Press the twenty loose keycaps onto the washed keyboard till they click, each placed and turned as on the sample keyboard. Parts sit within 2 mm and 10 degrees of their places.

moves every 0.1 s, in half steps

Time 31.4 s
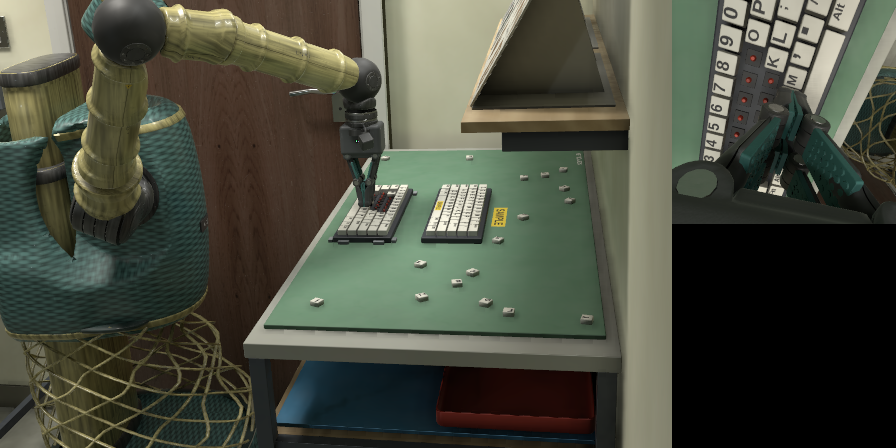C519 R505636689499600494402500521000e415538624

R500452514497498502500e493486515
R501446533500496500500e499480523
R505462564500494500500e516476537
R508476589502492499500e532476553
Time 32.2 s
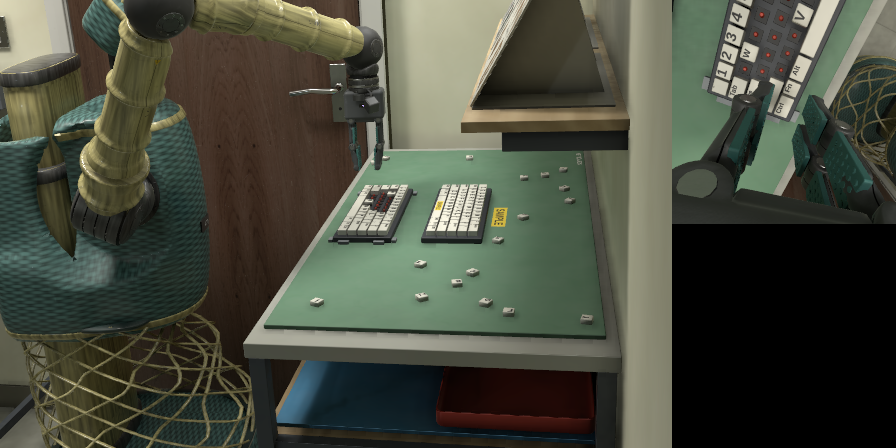C519 R508625720498600494401499510030e426530644

R509500612504490499500e548492569
R508500614504490499500e546494570
R509500612504490499500e545496573
R509502612504490499500e545500573
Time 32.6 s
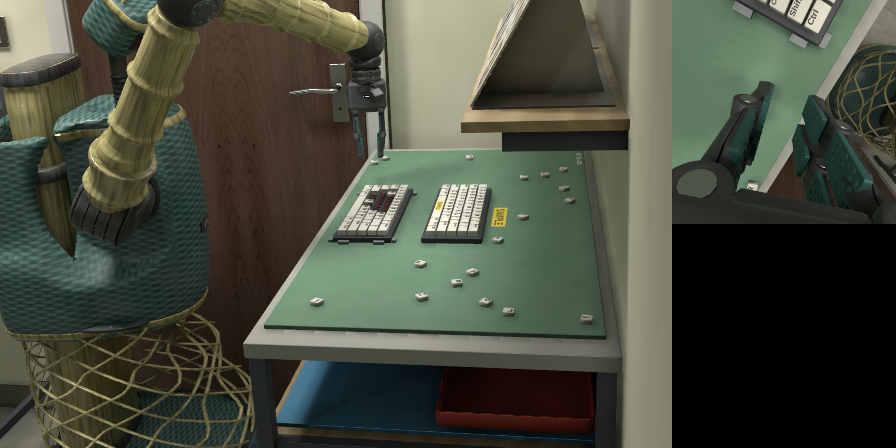C519 R510625744499600496400499503030e436528660

R509510612504490499500e545504576
R508520611504490499500e546508578
R508530604504490499500e547512572
R506536590504490499500e544516564
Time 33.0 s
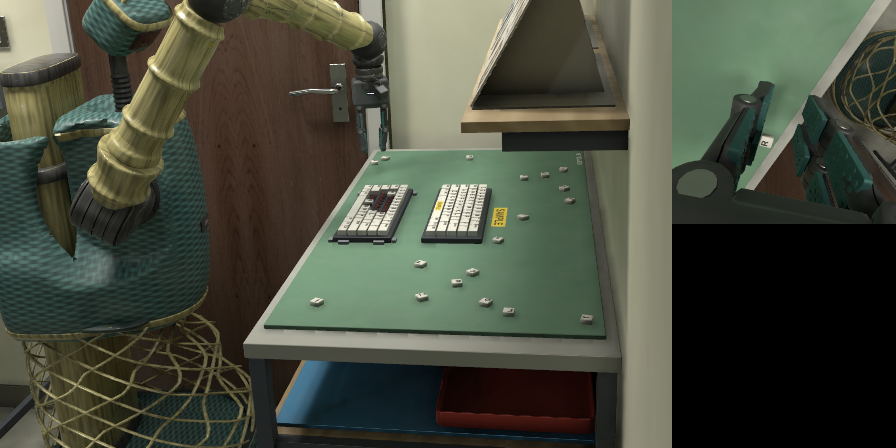C519 R512629768499600497400499495030e446530677

R506530561e531514544
R504518534502496499500
R502506513
hold
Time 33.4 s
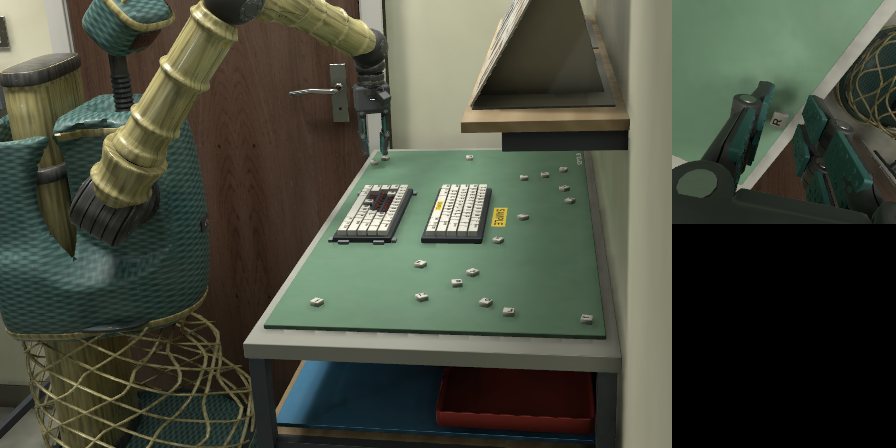C519 R513633777499600498400499492030e451532685

hold
hold
R498508501503504501500
R497518502502508499500
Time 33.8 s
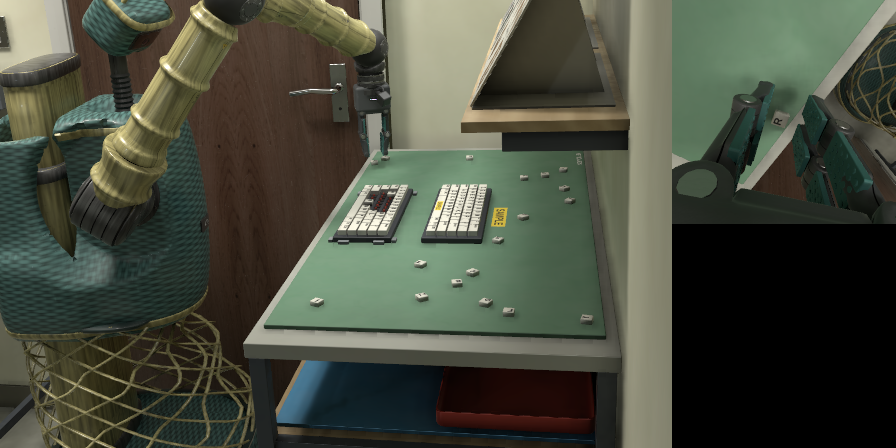C519 R513633777500600499400499492030e451532684

R498524501500510500500
R497526502500508500500
R498522501
R499512498500502500500e507506500
